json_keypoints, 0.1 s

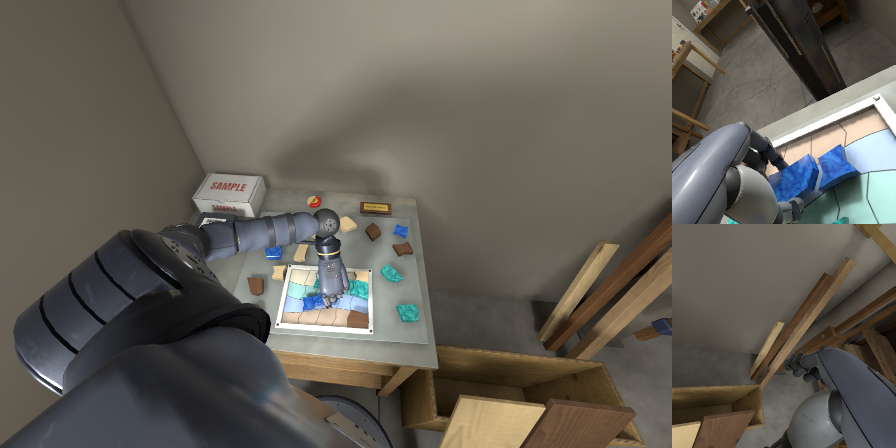R 487 -363 438, 0 0 -100, 100 0 0, 96, tips 15 -12 123, 21 106 124, 4 106 125, -13 107 122, -28 104 102. L 331 266 51, 0 0 -100, 64 76 0, 18, tips 15 -23 124, 15 -68 125, 6 -45 63, -10 -43 56, -22 -41 51. Head 40 50. Camera 109 49 736, 49 41 -77, 64 -77 0
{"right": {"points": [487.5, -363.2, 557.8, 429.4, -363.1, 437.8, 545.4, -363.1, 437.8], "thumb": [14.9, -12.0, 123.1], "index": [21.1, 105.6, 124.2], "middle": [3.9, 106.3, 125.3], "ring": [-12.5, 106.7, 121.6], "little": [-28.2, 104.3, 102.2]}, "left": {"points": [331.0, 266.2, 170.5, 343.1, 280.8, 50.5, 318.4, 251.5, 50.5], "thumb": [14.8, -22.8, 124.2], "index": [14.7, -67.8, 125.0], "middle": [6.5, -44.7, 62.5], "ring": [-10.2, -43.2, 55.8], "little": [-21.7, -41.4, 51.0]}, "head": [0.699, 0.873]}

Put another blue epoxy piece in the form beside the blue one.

{"right": {"points": [487.3, -363.1, 557.9, 429.3, -363.1, 437.9, 545.3, -363.1, 437.9]}, "left": {"points": [330.5, 266.9, 166.4, 337.6, 275.7, 46.4, 322.8, 258.0, 46.4], "thumb": [17.0, -42.3, 119.3], "index": [17.8, -49.0, 119.2], "middle": [6.5, -44.7, 62.4], "ring": [-10.5, -42.6, 56.0], "little": [-21.2, -40.9, 51.4]}}
